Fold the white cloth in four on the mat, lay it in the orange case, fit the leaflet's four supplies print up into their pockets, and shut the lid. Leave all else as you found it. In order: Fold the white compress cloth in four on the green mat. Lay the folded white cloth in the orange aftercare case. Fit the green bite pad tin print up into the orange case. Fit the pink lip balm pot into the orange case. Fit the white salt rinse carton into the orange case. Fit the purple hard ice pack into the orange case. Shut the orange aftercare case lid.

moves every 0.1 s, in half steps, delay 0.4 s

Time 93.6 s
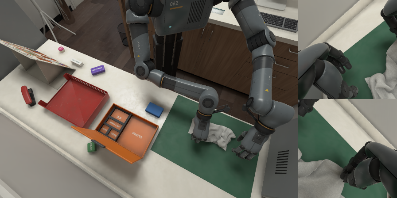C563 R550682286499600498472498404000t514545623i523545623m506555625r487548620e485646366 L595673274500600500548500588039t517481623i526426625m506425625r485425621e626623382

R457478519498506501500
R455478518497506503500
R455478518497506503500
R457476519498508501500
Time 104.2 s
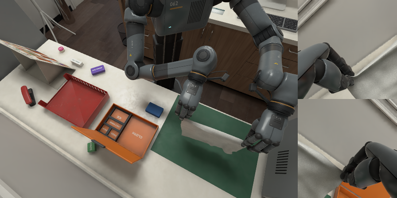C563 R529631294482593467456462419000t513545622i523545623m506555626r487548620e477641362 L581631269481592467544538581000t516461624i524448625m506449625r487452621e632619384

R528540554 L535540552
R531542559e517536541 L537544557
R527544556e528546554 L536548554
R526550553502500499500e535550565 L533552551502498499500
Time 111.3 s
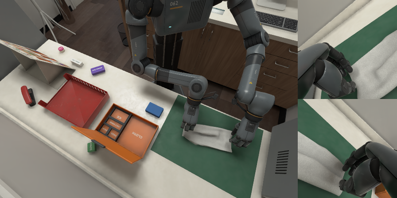C563 R544682303498600492468492406013t517534622i525563623m506564624r486563621e482657382 L599683287498600492533508594015t517468622i525437624m506435624r486437621e633635396

Rt500501500i500498500m500499500 Lt500498500i500501500m500501500
Rt500497501 Lt500496499i500502499
Ri500502501 Lt500493498i500504499m500502499
Rm500501500 Lt500502501i500498501m500499500
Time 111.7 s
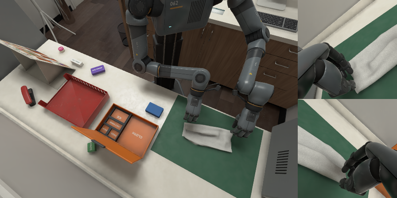C563 R547681311497599489467489406010t517534623i525561624m506561625r486560621e483658386 L601681295496599489532511594013t517469623i525440624m506439625r486439621e639637407

R497506495500498500500t500503500i500496500m500495500r500495500 L496508501502500499500t500500501i500501501m500504500r500505500
R491518483502492499500 L485520500507498498500t499501502i500502501
R485532475504490499500t500504500i500495500m500495500r500495500 L479532502509496498500t500498501i500505500m500504500r500505500
R485538479504490499500t500503500i500495500m500495500r500495500 L480538505509496498500t500496500i500505500m500505500r500505500e488506490
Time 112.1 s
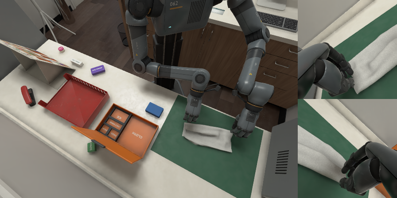C563 R547681311497599490467489406009t517534623i525560624m506560625r486560621e483658386 L600681295497599490533511594003t517462622i524444623m506441624r486440621e639637407

R492540491502492499500t500503500i500495500m500496500r500496500 L487540509507498498500t500495500i500504500m500505500r500504500
R499538504t500503500 L499536512t500496499i500502499m500501500
R503530511t500503501 L502532513t502485494i499509496m500503498r500502500
R503526509t500504500i500495499m500495500r500495500e494500505 L502528509t504472487i499517492m500507496r500505500
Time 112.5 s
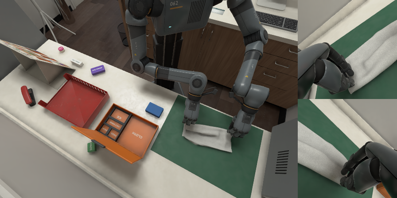C563 R545686307497600492472491404001t517537623i524556625m506555625r487555621e481658386 L597686295498600494531506595001t517463624i524445625m506444624r487445621e637638405

R501520504t500505500 L501520504t505466481i498521490m500510495
Rt500507500
R500496500t501512496i499494498m500498498 L504498501t506470483
R499478502t503525489i499486494m500493496 L508482500
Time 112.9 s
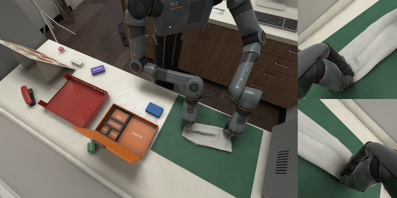C563 R545693308498600492475492403000t517539624i524552625m506551625r487552621e479659388 L597694298498600496531504595000t517457622i524448624m506448624r487448621e636640406

R500462500t505537480i498477489m500488493 L513466498
R500458500t506538478i498475487m500487493 L511456497
R511466497t507537480i498476488 L512460508498496499500
R530480490t507536480e523488471 L515464525498492499500
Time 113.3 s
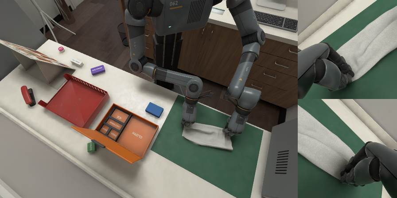C563 R545694308498600492475492403000t517542625i524552625m506549625r487547621e479659387 L597694298499600496531504595000t516453621i524448625m506449623r487452621e635640406

R551492484e527478452 L525462549496486501500
R563496479t501497500i500500499m500502499r500504500e530468440 L533454572493478502500
R566496480i500501500m500502500e533462437 L539450587493474502500
R565500484500498500500t501497500m500502500e539462447 L541450593493472502500
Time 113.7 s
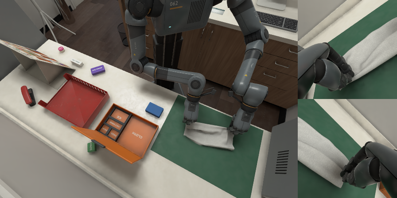C563 R546686307498600492475492404000t515545623i524551625m506549625r487547621e480658386 L600686299499600495529505596000t516453621i524448625m506449623r487453621e638638407

R560508486t501508497i500495498m500499499e543472467 L540456597491470502500
R555516491t501508497e546482484 L542462600491470502500
R540524499501500498500t500503499i500498499m500500499 L539470588494474500500
R523532507 L530480569494478500500
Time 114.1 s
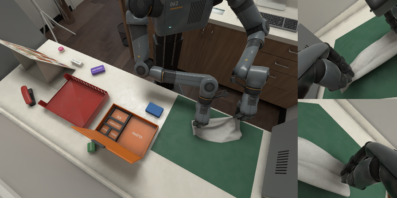C563 R560685303498600492475492404000t516542623i524553625m506551625r487550621e487652374 L607675314499599490513510599000t516453621i524448625m506449623r487453621e645639423

R508534509 L519490543496486499500
R500530506i500497499m500499500 L508496517
R499520504 L501500502
R499510502
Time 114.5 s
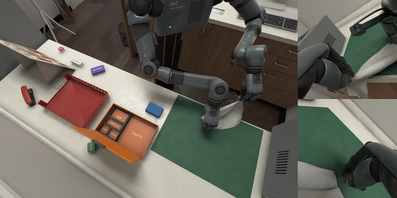C563 R570690301498600493475492403000t516543623i524553625m506551624r487551621e496648370 L615667334501599483492517598000t516453621i524448625m506449623r487453621e649637445

R500494500
R500480500t502515494i499490496m500496498
R500468500t502519491i499488495m500495497
R498464499t501511495i499493497m500497498
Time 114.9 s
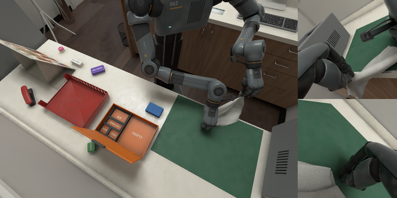C563 R570695303498600493475492403000t516543623i524553625m506551625r487551621e497649372 L617667337502598482488518598000t516453621i524448625m506449623r487453621e649637452

R504464495502492501500t500502499i500498499m500499500
R513464485504476501500t500499500i500499500m500500501
R524466476506460500500t500498499i500501500m500501500r500501500e482472463
R527472472506448500500t500494500i500505500m500506500r500506500e473466457
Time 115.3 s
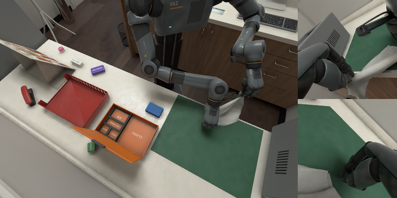C563 R570690303498600493475493403000t516545622i524552625m506551624r487551621e497649371 L617667338502598482488518598000t516453621i524448625m506449623r487453621e649637452

R525476472504440501500t500492500i501507500m500507500
R524482474502438501500t500486501i501512501m500512501r499511500
R526488474502438501500t500492501i501506501m500506501r499506500
R526494474502438501500t500490501i501508500m500509500r499509500
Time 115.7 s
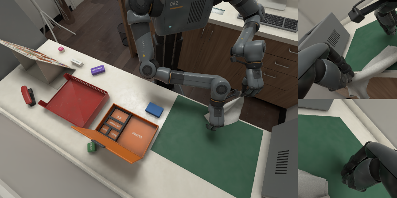C563 R574683299499600496496496400000t516542622i524553625m506552625r487552621e495645367 L617667338502598482488518598000t516453621i524448625m506449623r487453621e649637452

R527496472502436499500t500496500i500503499m500504499r500505500
R527498472501436498500t501492500i501508499m500508499r499509500
R527500472500438500500t501497500i500503500m500503500r500503500
R527502471500438500500t501493500i501507500m500507500r499507500
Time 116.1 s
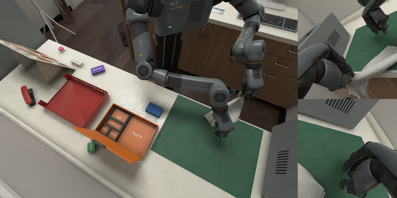C563 R580679293499600498541499409016t516530623i525564626m506562626r486562621e491639360 L617667338502598482488518598000t516453621i524448625m506449623r487453621e649637452

R527504471500438500500t500496500i500503500m500504500r500504500
R527506471500438500500t500493501i501507500m500507500r499508500
R521504477500452500500
R512500489501476498500
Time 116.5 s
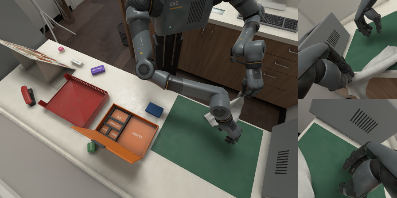C563 R585679287499600499577500437029t516524623i526570625m506569625r485569621e492631354 L617667338502598482488518598000t516453621i524448625m506449623r487453621e649637452

R502500499i500501500r500501500
hold
hold
hold
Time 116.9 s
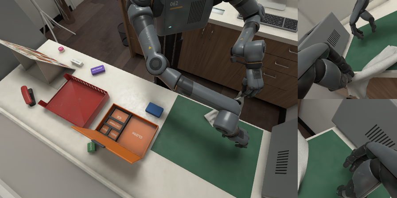C563 R591680282500600500596500471042t516517624i526576625m506576625r485577621e505620350 L617667337502598482488518598000t516453621i524448625m506449623r487453621e649637452

hold
R501502498
hold
hold
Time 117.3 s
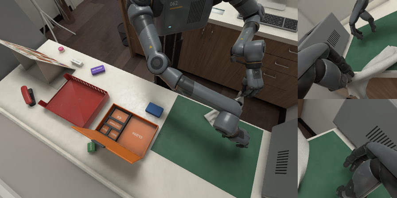C563 R590680282500600500596500472044t516516624i526577625m506577625r485577621e507619350 L617667338502598482488518598000t516453621i524448625m506449623r487453621e649637452

hold
R485494510500520500500t500499500i500501500m500501500r500501500 L501486488500502500500
R470490523500540500500i500502500m500502500r500502500 L503472476500504500500
R459490532498550499500t500497500i500504500m500504500r500504500 L501464469500508500500
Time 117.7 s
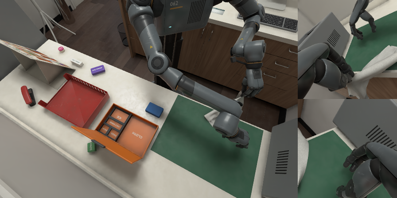C563 R591680282500600500596500472044t516516624i526577625m506577625r485577621e507619351 L617667338502598482488518598000t516453621i524448625m506449623r487453621e649637452

R456488535499554498500t500498500i500501500m500502500r500501500 L499466466500510500500
R458488538499558498500t501496500i500503500m500503500r500503500 L502472459502510501500
R460490538499558498500t501498500r500501500 L503482453502510501500
R461494541497558497500t500497500i500503500m500503500r500503500 L501490448502510501500
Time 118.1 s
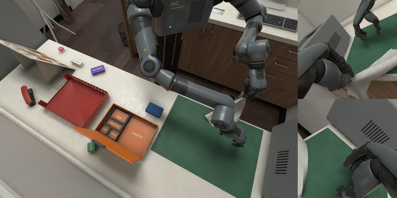C563 R587679284500600499589500454046t516516624i526578625m506578625r485578621e498624350 L618663334502598482490518598000t516453621i524448625m506449623r487453621e650636449

R462496545496558499500 L499496446502510501500
R461498547494558498500t500498500i500502500m500502500r500503500e484536533 L497498447502510499500
R463500549492558498500e490534533 L495500446502510499500
R464502552492558498500r500501500 L492500448502512501500
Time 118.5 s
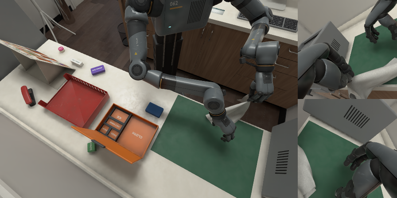C563 R578677292501600497562497422052t517513624i527581625m506581625r484581621e484634355 L618658325500599483498517599000t516453621i524448625m506449623r487453621e652633439

R467504555492556498500 L492500450502512501500
R471506550492550498500 L489502451502512501500
R476506541492544498500 L485504452502512499500
R486504525496526501500 L484502456502512499500
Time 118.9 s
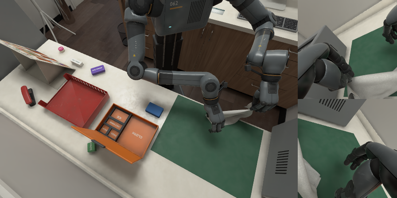C563 R570676303501600492524492403056t517511624i527583625m506583625r484584621e480642363 L617658313499599486506514599000t516453621i524448625m506449623r487453621e652632427

L486502463502510499500
L490502478
hold
hold
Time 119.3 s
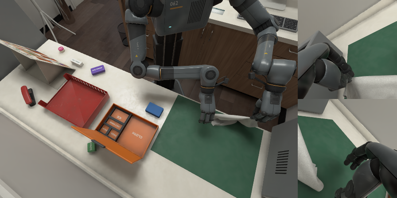C563 R564678312500599486490486402056t517511624i527583625m506583625r484584621e481649371 L614659303498599489515512598000t516453621i524448625m506449623r487453621e649631416

R499498502
hold
hold
hold
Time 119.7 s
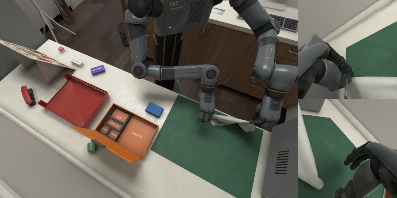C563 R564678313498599486489485402056t517511624i527583625m506583625r484584621e482650371 L613659299498599490518511598000t516453621i524448625m506449623r487453621e647630411

hold
hold
hold
hold
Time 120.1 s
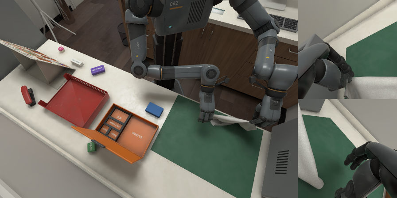C563 R564678313498599486489485402056t517511624i527583625m506583625r484584621e482650371 L613659299498599489518511598000t516453621i524448625m506449623r487453621e647630411

hold
R511514499504508499500m500499500r500499500
R523528499511514499500t500505500i500497500m500498500r500497500
R532536497513518498500t500501500i500498500r500498500
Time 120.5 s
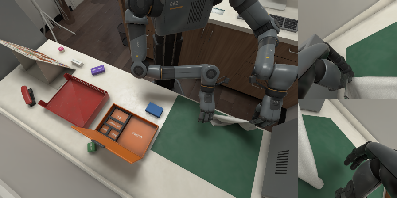C563 R564678313498599486489485402056t517511624i527583625m506583625r484584621e482650371 L613659299498599489518511598000t516453621i524448625m506449623r487453621e647630411

R534538498514518496500t500504500i500498500r500497500e550496500
R528538498509514497500t501512498i500493499m500495499
R520534497507510498500t500502500i500499500m500499500
R511530497t500498500m500499500
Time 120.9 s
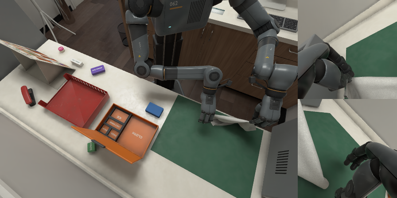C563 R567682313498600491482491402053t517512624i527582625m506582625r484582621e487650372 L613659299498599489518511598000t516453621i524448625m506449623r487453621e647630411

R507526498500502500500
R507524498i500501500
R507522498
R502514499
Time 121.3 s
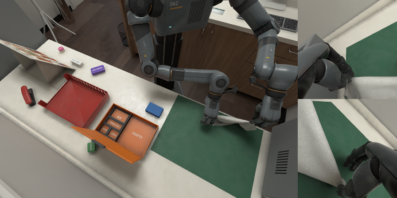C563 R572690312499600498472498404043t517519623i526578625m506579624r484580621e496650372 L613659299498599489518511598000t516453621i524448625m506449623r487453621e647630411

R500504500
hold
Rt500503500i500497500m500497500r500497500
Rt500504500i500498500m500499500
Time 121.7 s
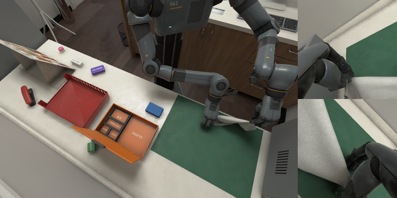C563 R573695312499600498471497404049t517514624i527580625m506580625r484580621e498650373 L613659299498599489518511598000t516453621i524448625m506449623r487453621e647630411

Rt501512498i500494499m500497499r500497500
R498504499500500500500t502522496i499489498m500494499
Rt502523495i499489498r500496500
Rt502525493i499486497m500491498r501493500
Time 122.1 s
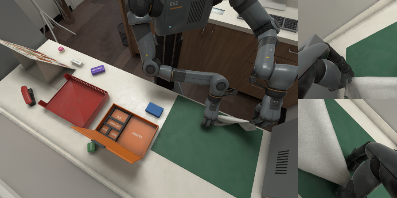C563 R573695312499600498472498404048t517514624i526579625m506578625r485579621e498650373 L613659299498599489518511598000t516453621i524448625m506449623r487453621e647630411

R500500500t499489503i500504502m500499501r500497500
Rt498486504i500503502m500497501r500496500
Rt499492503i500502501m500501501r501494500
Rt501514496i499491498m500496499
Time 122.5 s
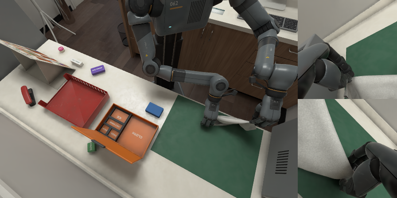C563 R573695311499600498472498404015t519538619i525566623m506572623r485574621e498650373 L613659299498599489518511598000t516453621i524448625m506449623r487453621e647630411

Rt503528490i499484495m500493497
Rt503527489i499485495m500492497r500497500
Rt501511496i499493498m500495499r500497500
Rt502514494i499489497m500495500r500497500
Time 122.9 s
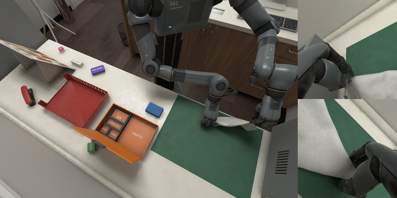C563 R573695312499600498472498404019t518532622i525566624m506570624r486567621e498650373 L613659299498599489518511598000t516453621i524448625m506449623r487453621e647630411

Rt502514494i499487496m500496500r500497500
Rt503518492i499484495m500495499r500497500
Rt503519491i499483494m500495499r500496500
Rt503519490i498482493m500495498
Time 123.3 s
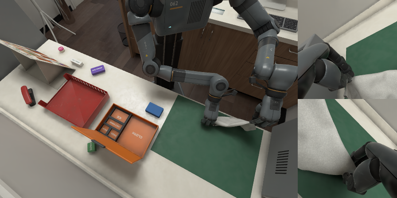C563 R573695312499600498472498404000t518546618i525561623m506563622r486564621e498650373 L613659299498599489518511598000t516453621i524448625m506449623r487453621e647630411

Rt503519490i498480493m500495499r500496500
Rt504519489
Ri498479492
Rt504520489i498479491m500497499r500498500
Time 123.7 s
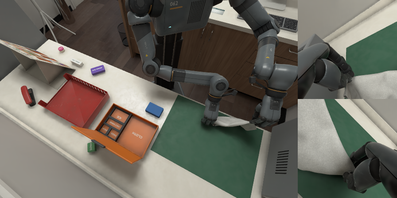C563 R573695312499600498472498404000t518548618i525562624m506558622r486560621e498650373 L613659299498599489518511598000t516453621i524448625m506449623r487453621e647630411

Ri498478491
Rr500498500
Rt505520489
Rm500497499
R498492501
R495478503
R493464504t505521489i498477491r500499500
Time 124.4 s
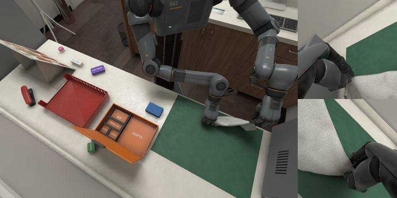C563 R573695312499600498472498404000t516550618i525561625m506554621r487556621e498650373 L613659299498599489518511598000t516453621i524448625m506449623r487453621e647630411

R490458505
R490460505t505521488m500497499
R491462503t505522488i498476490m500496499r500499500e493494490
R493472502i498475490
